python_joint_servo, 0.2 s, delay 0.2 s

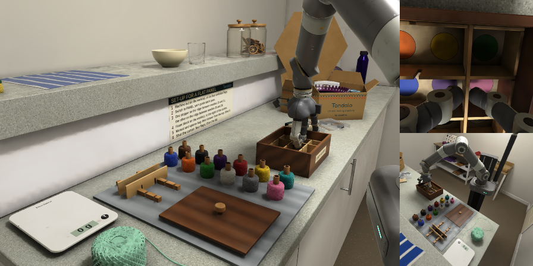R joints 42 42 -29 95 8 51 13, 315 -553 54, -3 -11 -99, -27 -96 11, 5, tips 0 -15 175, 30 95 176, 0 13 178, -30 96 176. Torso joints 804. Base. Camera 285 567 442, 33 -89 -31, -94 -35 -1
arm.servo_j([0.732, 0.731, -0.511, 1.654, 0.136, 0.896, 0.230])
arm.gripper.move(0.005)
arm.move_thumb(0.000, -0.015, 0.175)
arm.move_index(0.030, 0.095, 0.176)
arm.move_middle(0.000, 0.013, 0.178)
arm.move_ring(-0.030, 0.096, 0.176)
torso.move(0.804)
base.move(0.000, 0.000, 0.000)

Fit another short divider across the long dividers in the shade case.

arm.servo_j([0.724, 0.708, -0.523, 1.652, 0.116, 0.925, 0.228])
arm.gripper.move(0.009)
arm.move_thumb(0.000, -0.017, 0.175)
arm.move_index(0.030, 0.117, 0.163)
arm.move_middle(0.000, 0.015, 0.178)
arm.move_ring(-0.030, 0.118, 0.162)
